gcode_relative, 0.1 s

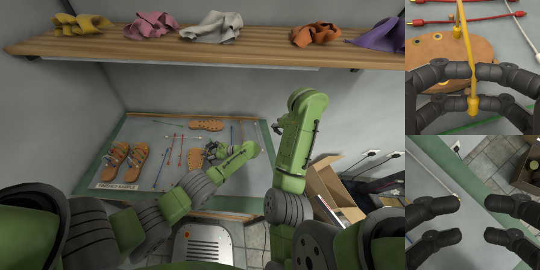R 518 -352 248, 30 -30 -91, -70 -71 0, 21, tips 18 -18 131, 18 19 131, -18 19 131, -18 -19 131. L 508 13 65, 24 80 -55, 97 -22 10, 0, tips 18 7 127, 18 -6 127, -18 -9 127, -18 11 129. Base. Camera 110 2 727, 62 4 -78, 6 -100 0

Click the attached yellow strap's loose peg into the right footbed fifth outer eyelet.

T1 G91 G1 X0.0 Y0.0 Z0.0 A0.0 B0.0 C0.0 S20.7
T2 G91 G1 X-2.1 Y1.9 Z7.5 A2.7 B-1.6 C-5.2 S0.0
